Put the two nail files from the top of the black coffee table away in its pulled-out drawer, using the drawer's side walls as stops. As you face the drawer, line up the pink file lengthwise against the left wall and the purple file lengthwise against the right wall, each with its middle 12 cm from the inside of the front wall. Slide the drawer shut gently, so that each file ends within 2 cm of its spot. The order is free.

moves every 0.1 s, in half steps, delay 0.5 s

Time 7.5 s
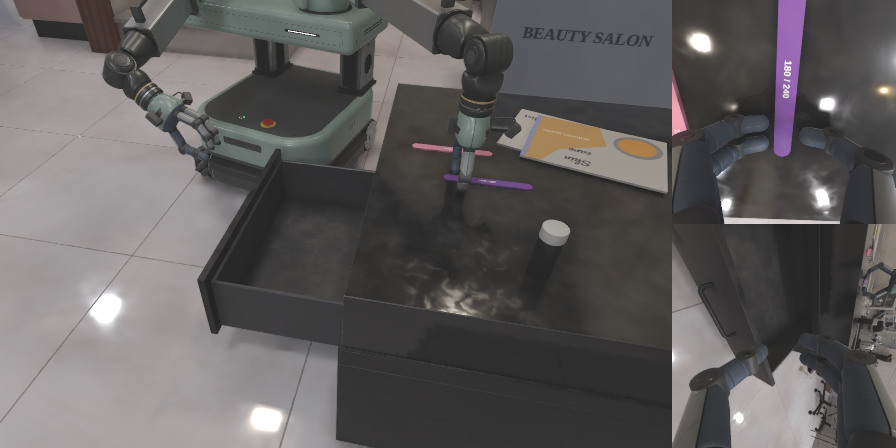C540 R427632476574559467554419476035t500473646i512525646m488525646e387590519 L559626438500600500480500402027t500523629i512479630m488478630e549564461

Lt500496501i500504501m500504501
Lt500496500i500504500m500504500
Lt500501500i500499500m500502500
Lt500499499i500502499m500501499
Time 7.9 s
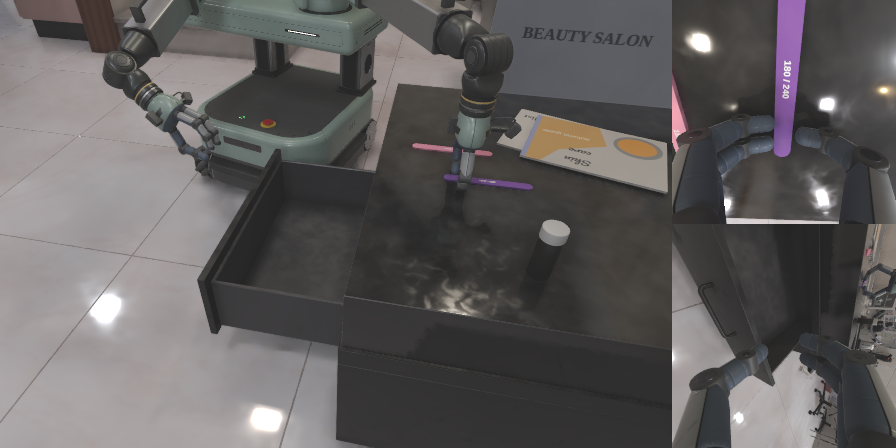C540 R427632476574559467554419476035t500473646i512525646m488525646e387590519 L559626438500600500480500402019t500520629i512484630m488483630e549564461

Lt500497498i500503498m500502498
L498498501i500503499m500502499
L498492501m500503499
L500484500
L500478500i500503499
L500468500
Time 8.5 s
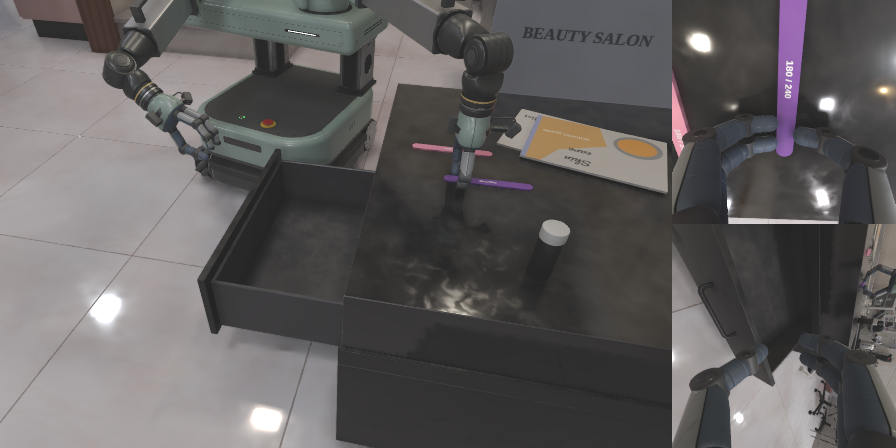C540 R427632476574559467554419476035t500473646i512525646m488525646e387590519 L559626438500600500480500402014t500517629i512486630m488486630e549564461

L500454500
L500450500
L500452500
L498466501
L498480501
